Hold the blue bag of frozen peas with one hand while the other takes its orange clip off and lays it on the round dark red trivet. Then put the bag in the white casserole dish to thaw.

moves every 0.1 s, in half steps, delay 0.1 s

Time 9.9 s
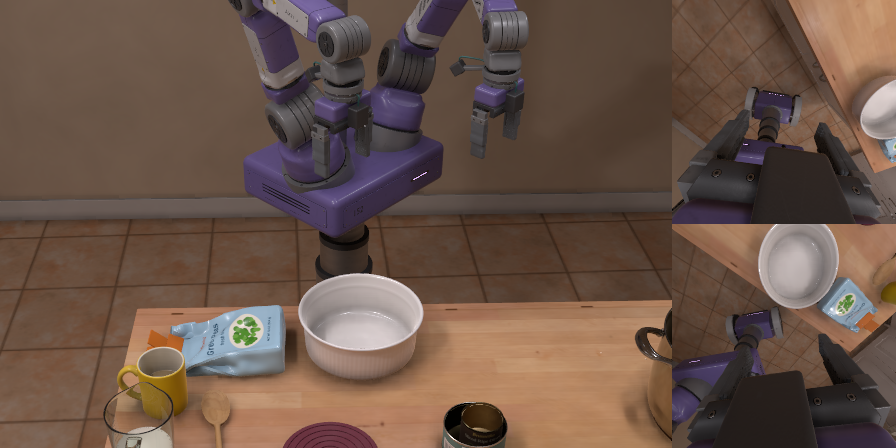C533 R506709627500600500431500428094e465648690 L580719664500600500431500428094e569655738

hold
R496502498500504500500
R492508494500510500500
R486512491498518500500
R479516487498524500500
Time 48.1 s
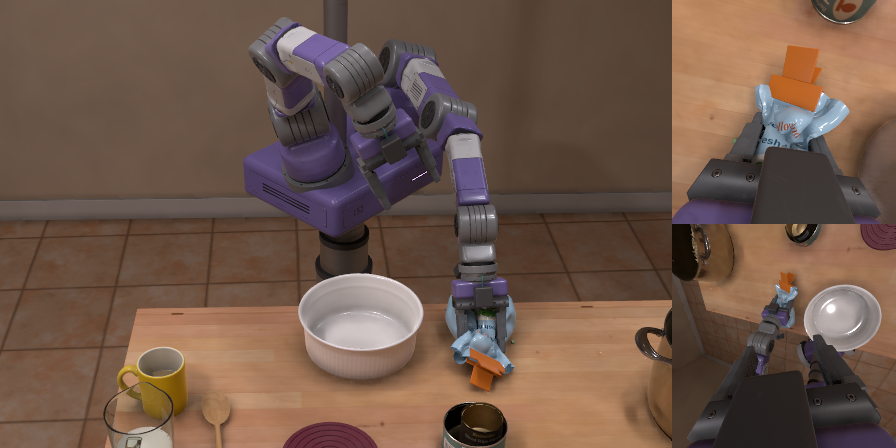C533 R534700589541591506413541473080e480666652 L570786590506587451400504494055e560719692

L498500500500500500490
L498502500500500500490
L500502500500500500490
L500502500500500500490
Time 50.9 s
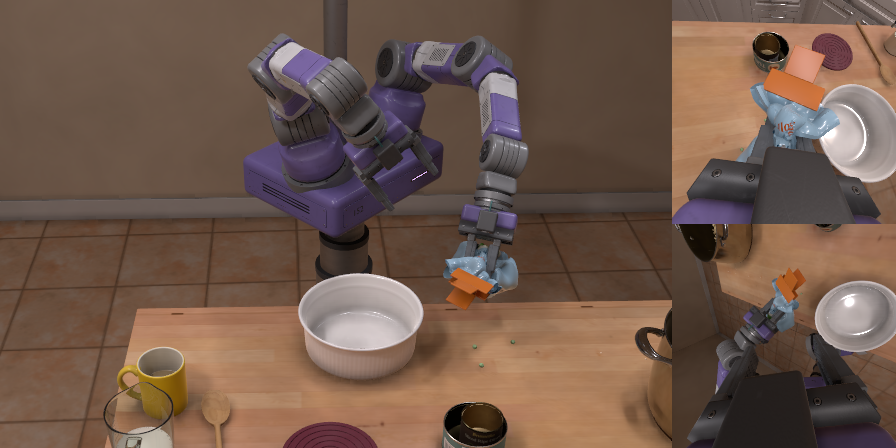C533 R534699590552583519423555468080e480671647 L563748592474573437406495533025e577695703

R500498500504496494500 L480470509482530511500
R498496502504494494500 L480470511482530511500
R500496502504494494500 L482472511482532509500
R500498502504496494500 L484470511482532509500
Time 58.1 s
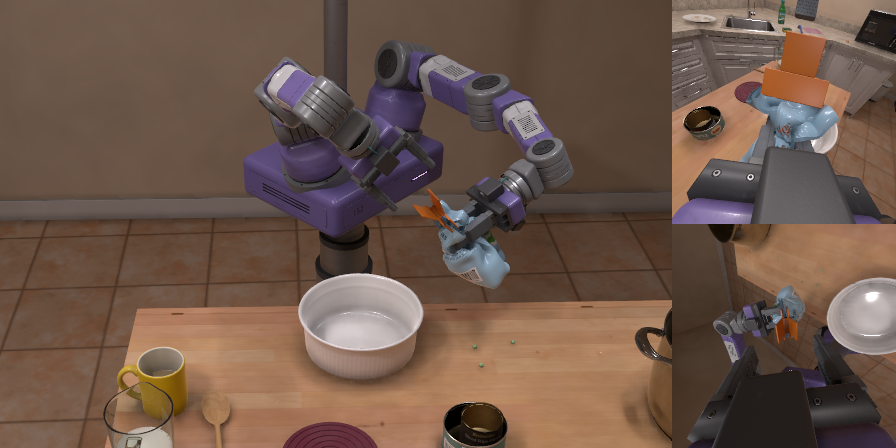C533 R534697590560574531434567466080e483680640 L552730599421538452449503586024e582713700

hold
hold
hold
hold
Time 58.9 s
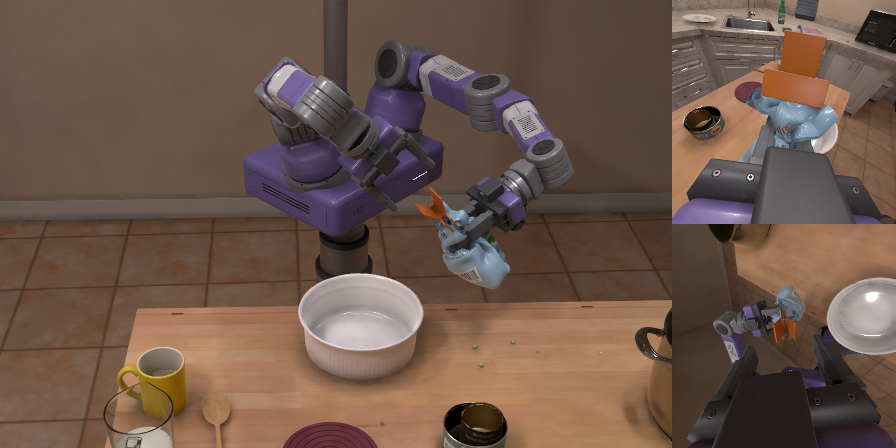C533 R534697590560574531434567466080e483680640 L552730599421538452449503586023e582713700

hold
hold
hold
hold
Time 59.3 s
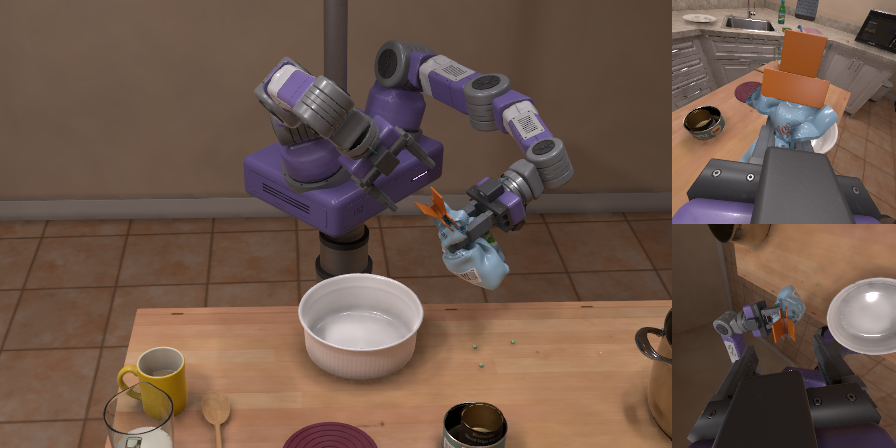C533 R534697590560574531434567466080e483680640 L552730599421538452449503586023e582713700

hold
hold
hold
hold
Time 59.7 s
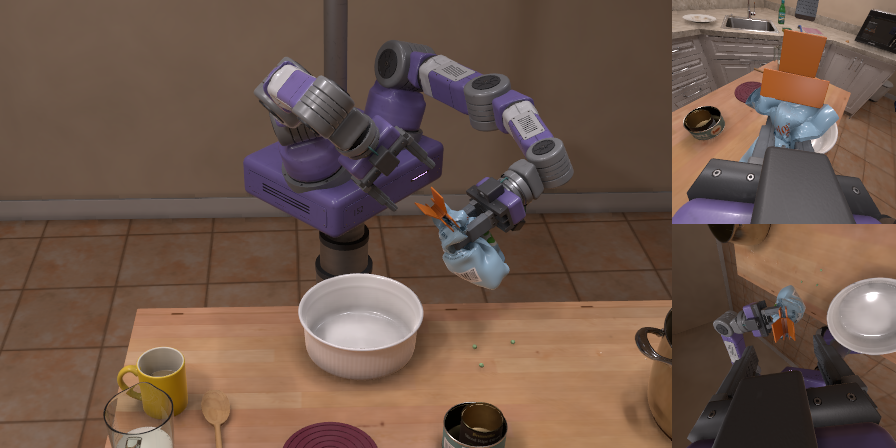C533 R534697590560574531434567466080e483680640 L552730599421538452449503586024e582713700

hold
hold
R510510504500500502500
R520522507500502506500
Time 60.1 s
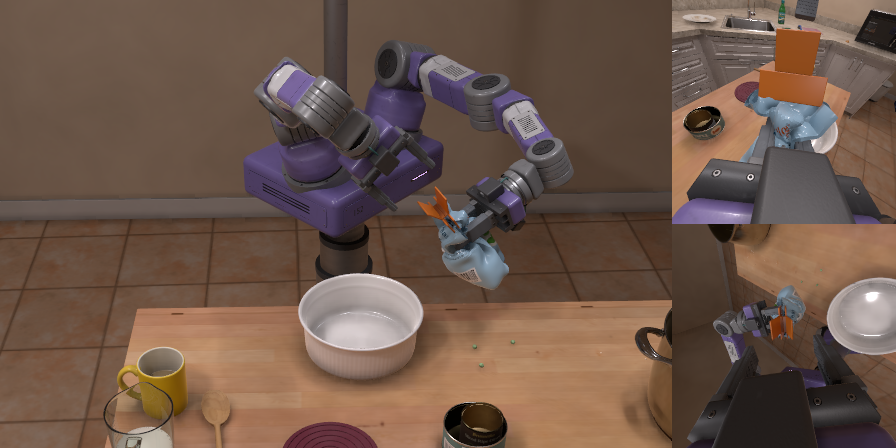C533 R535698590559574531434567466080e483679641 L552730599421538452449503586024e582713700

R528532511500504508500
R535538512500504508500
R535542514500504508500
R533542515500504506500
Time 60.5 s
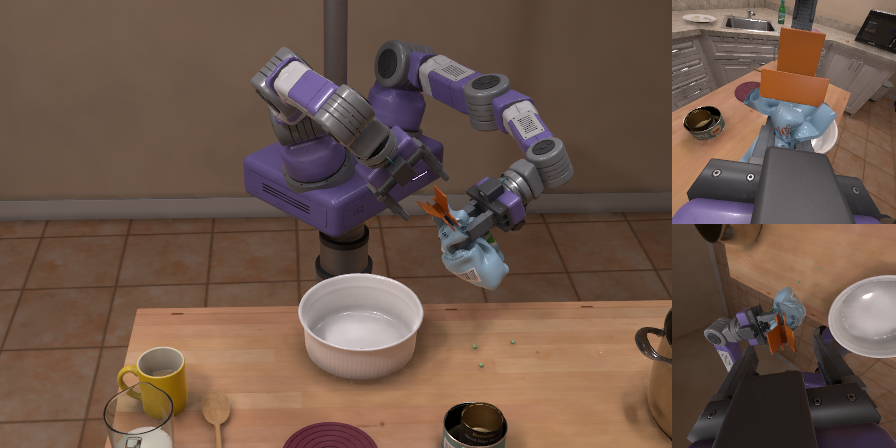C533 R541705593556577530430563468080e481676643 L552730599421538452449503586024e582713700

R527534513
R521528511500500500460
R514520507500500500460
R508512504500500500460
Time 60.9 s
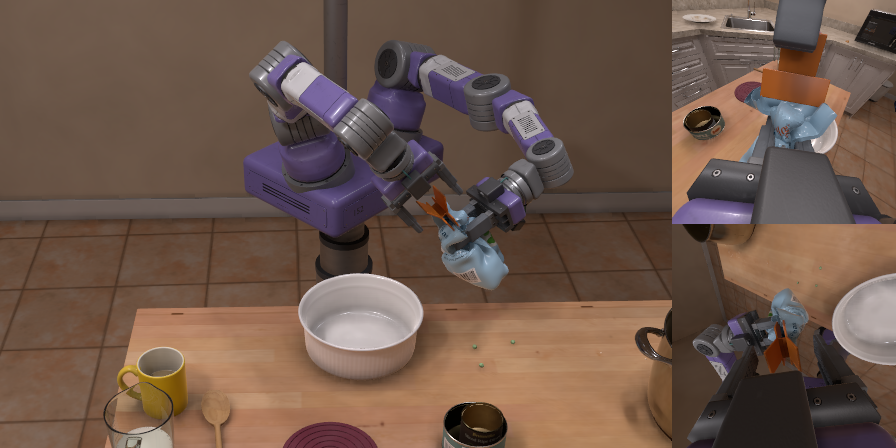C533 R546712595555578530428562469080e481674645 L552730599421538452449503586024e582713700

R504506502
R502502502500500500460
R500500502500500500461
R500498500500500500460
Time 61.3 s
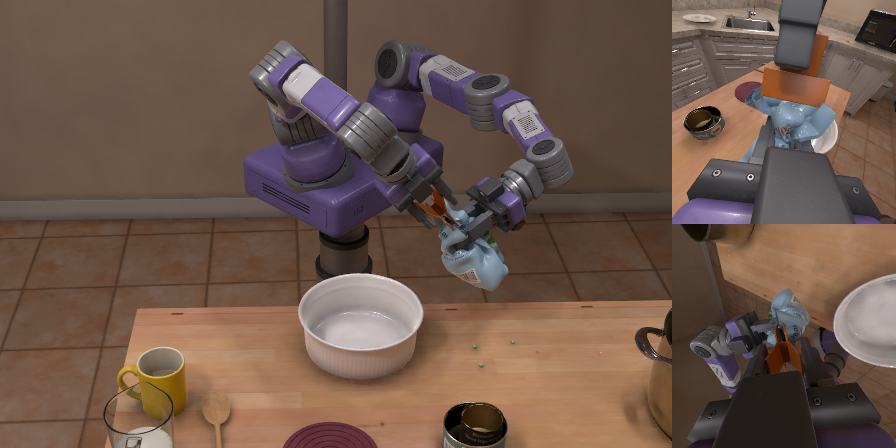C533 R547714596555578529428562469042e481674645 L552730599421538452449503586023e582713700

R500500500500500500490
R500500500500500500490
R500500500500500500490
R500500502500500500490
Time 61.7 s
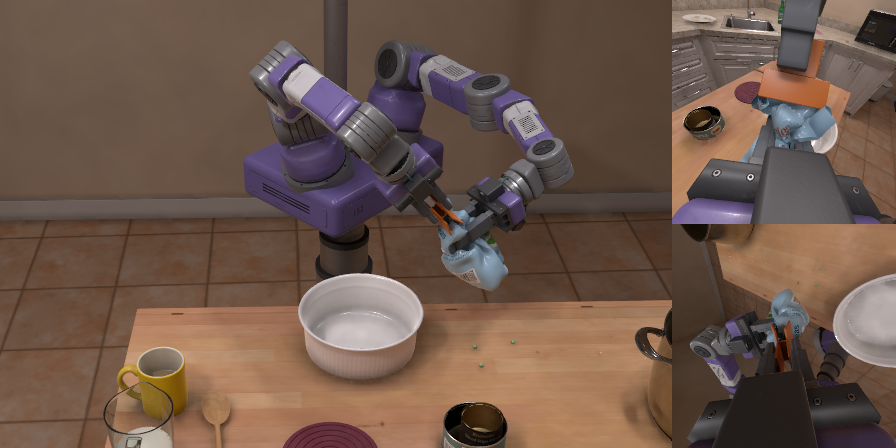C533 R547713596554579529428562469027e481674645 L552730599421538452450503586023e582713700

R500500502500500500490
R500500500500500500490
R500500500500500500490
R500500500500500500490
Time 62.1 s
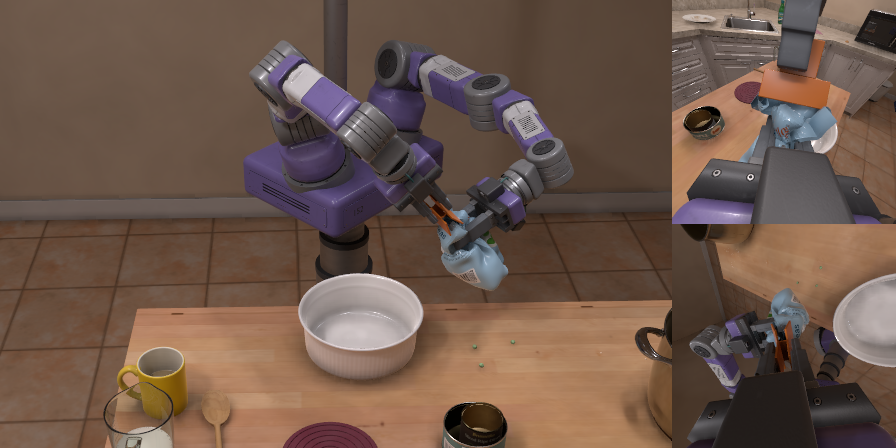C533 R547713596554579530428562469022e481674645 L552730599421538452450503586023e582713700

R500500500500500500490
hold
hold
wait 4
R496492498
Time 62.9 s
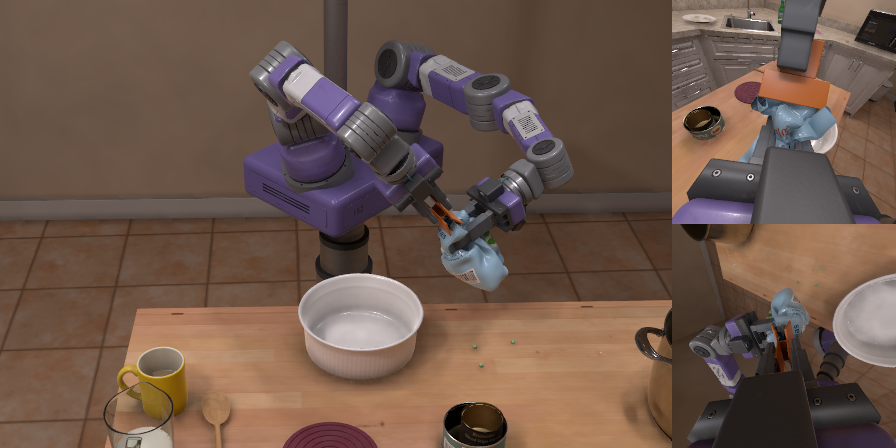C533 R547714596554579530428562469022e481674645 L552730599421538452450503586023e582713700

R490482494
R484476493
R480472491
R479470489
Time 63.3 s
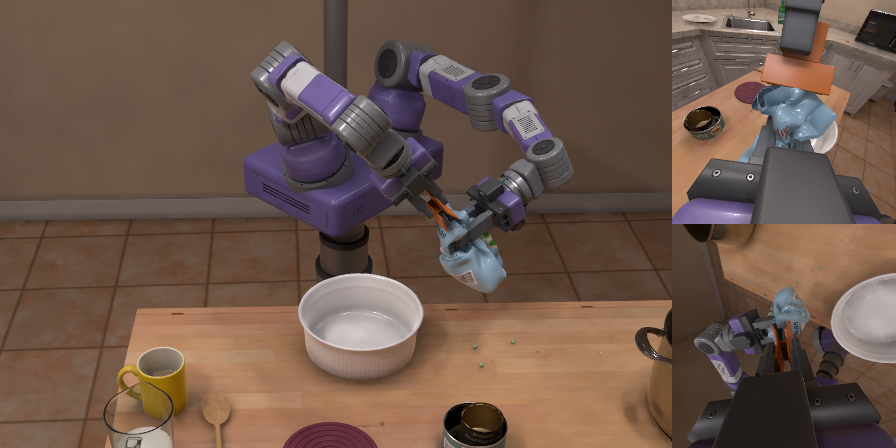C533 R544709594554579529428562469022e481674644 L552730599421538452449503586023e582713700

R481474489
R483490487500506500500
R483508481500512498500
R479520473498518498500
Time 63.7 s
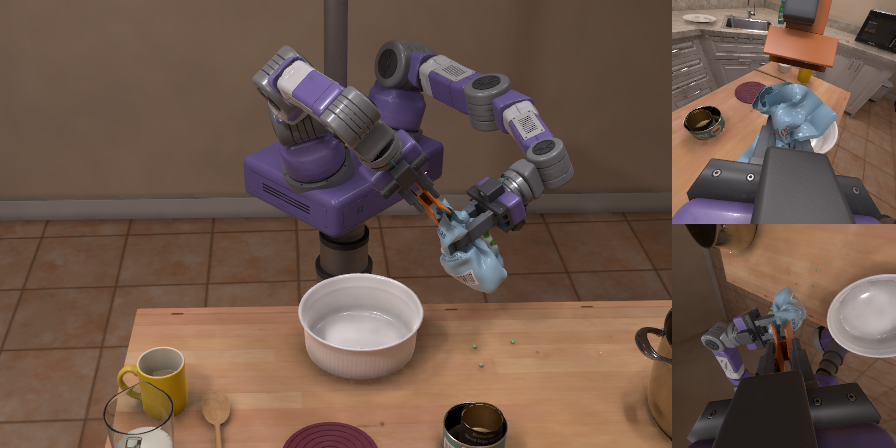C533 R540706591555579528427562471022e482675643 L552730599421538452449503586023e582713700

R476528463498522498500
R470536453498530498500 L494500500500498498500
R464542446498536498500 L486500499502496496500
R459542442498536496500e464506502 L474498499504496496500
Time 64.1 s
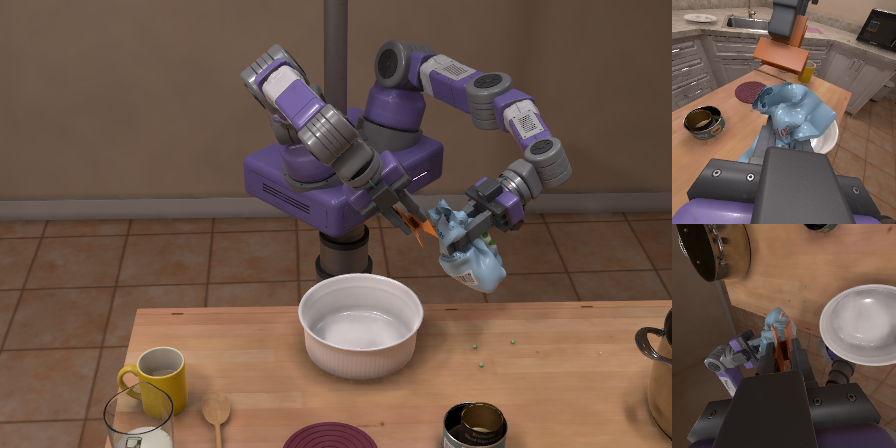C533 R535713582561578516423562485022e477675644 L551730599422539451449503586023e583713701

R459544442498536496500e468510497 L466500497504494494500
R459546440498538498500 L456502496504492494500
R459544442498538498500 L450502496506490492500
R457542442498536496500 L438500497508488490500
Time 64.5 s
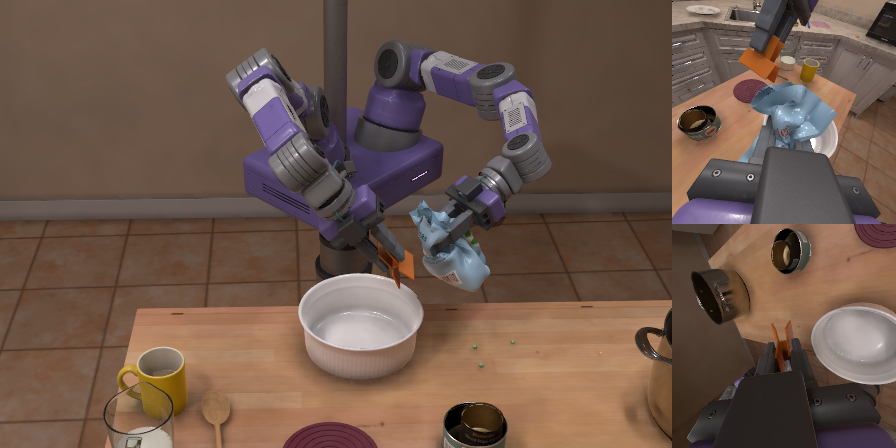C533 R526723569564577497423564506022e470677644 L542731598426543449445503583023e585708703

R455544442498536496500 L428500495508488490500
R457546442498538498500 L426502493508488490500
R457544440498538498500 L432502493508486490500
R459542442496536498500 L440500497508488490500
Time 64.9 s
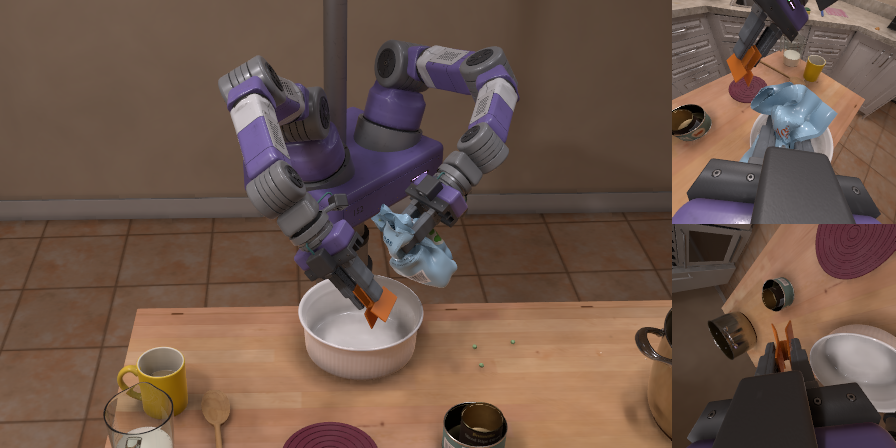C533 R516733556562575478429566526022e467680643 L527731597434552445437503578023e581700703

R455544442496536498500 L448500498506490492500
R455544442498538498500 L458500498506492494500
R455544442498538496500 L468500497504494494500
R457546442498536496500 L478498497502496496500
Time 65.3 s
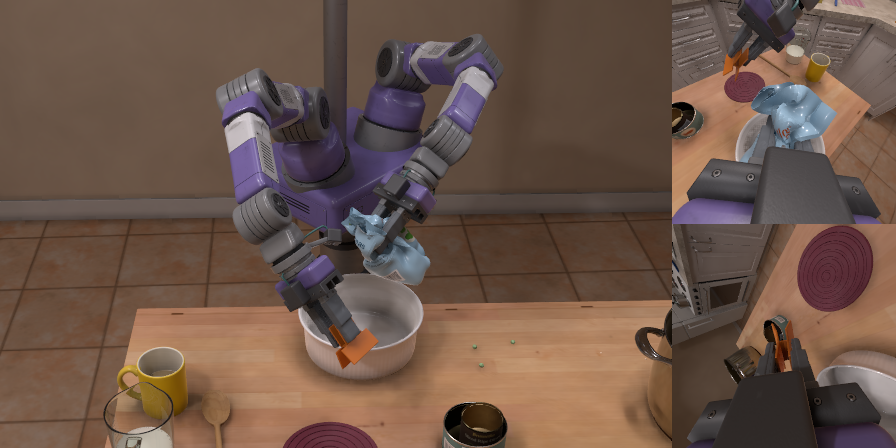C533 R507742543555574460440568543022e466684640 L516731596441558443432503573023e572693702

R459554442498536498500 L486500499502496498500
R475566443498530498500 L494500500
R492574448498520498500
R506570460498512500500
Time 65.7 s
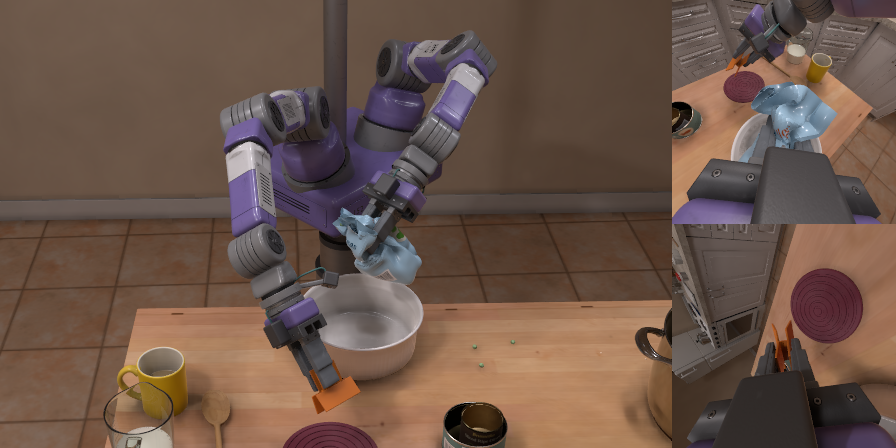C533 R500756531546572448454570555022e467693635 L514731596443559442430504572023e569691701

R513558473
R513540483
R508528492
R504514496
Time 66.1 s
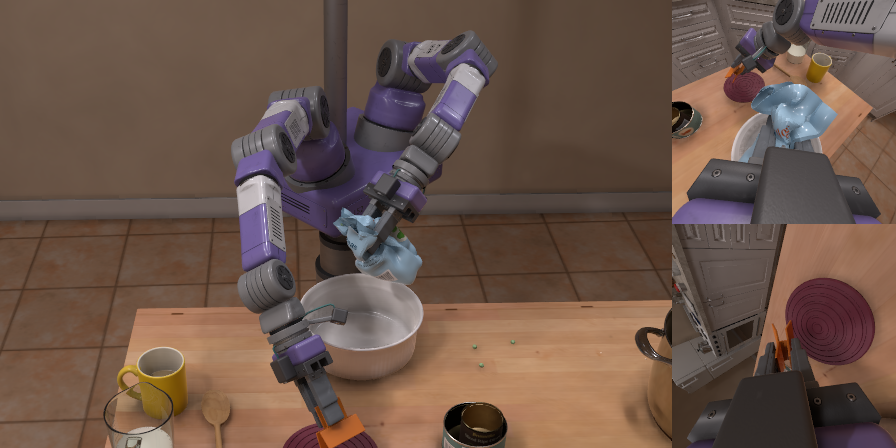C533 R502768525543572445455570556022e472707630 L514731596443559442431503572023e569691701

hold
hold
hold
hold
